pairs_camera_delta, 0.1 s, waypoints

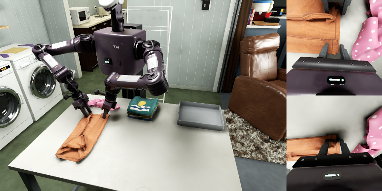R -353 115 1184, 36 83 42, 16 -50 85, 38. L -240 121 1172, -33 79 52, 17 -50 85, 38. Base. Camera 1513, -1 -86 -51

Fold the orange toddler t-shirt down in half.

R: position x=+0 y=+0 z=+0 rotation rx=-0.1 ry=+0.0 rz=+0.2 grip=-5 | L: position x=+0 y=+2 z=+1 rotation rx=+0.5 ry=-0.2 rz=-0.7 grip=-5 | base forward=+0 left=+0 turn_left=+0.0
